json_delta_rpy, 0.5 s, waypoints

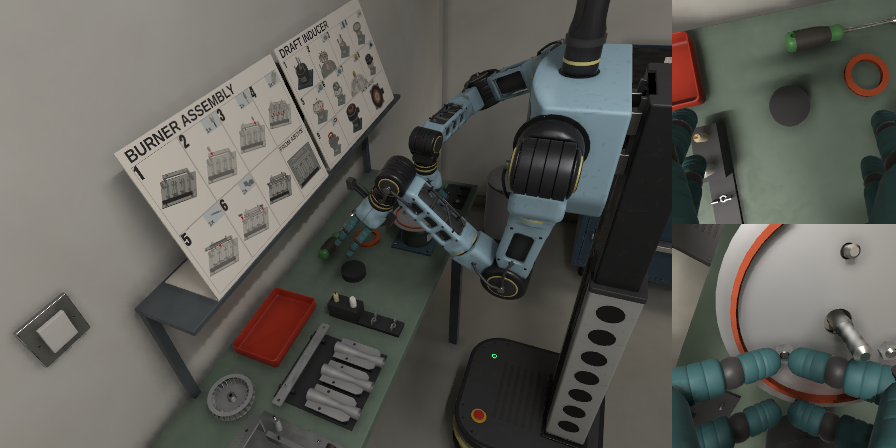R 374 -75 86, 4 -7 -100, 87 49 0, 3, tips 19 -9 109, 19 10 109, -19 10 109, -19 -10 109. L 447 186 185, 48 -12 -87, -25 -97 0, 112, tips 19 66 131, 19 -66 131, -19 -66 131, -19 66 132. Base. Camera 49 920 876, 42 -66 -62, -89 -44 -13

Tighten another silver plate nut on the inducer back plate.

{"right": {"position": {"x": -17.4, "y": -0.6, "z": -0.6}, "rotation": {"roll": 0.1, "pitch": 0.2, "yaw": -52.7}, "grip": 0.00, "thumb": {"thumb_x": 0.0, "thumb_y": 7.4, "thumb_z": -4.4}, "index": {"index_x": 0.0, "index_y": -10.5, "index_z": -6.7}, "middle": {"middle_x": 0.0, "middle_y": -10.1, "middle_z": -6.4}, "ring": {"ring_x": 0.0, "ring_y": 10.4, "ring_z": -6.4}}, "left": {"position": {"x": 0.0, "y": 0.1, "z": 0.0}, "thumb": {"thumb_x": 0.0, "thumb_y": -0.4, "thumb_z": -0.2}, "index": {"index_x": 0.0, "index_y": -0.4, "index_z": -0.2}, "ring": {"ring_x": 0.0, "ring_y": -0.3, "ring_z": -0.1}}}
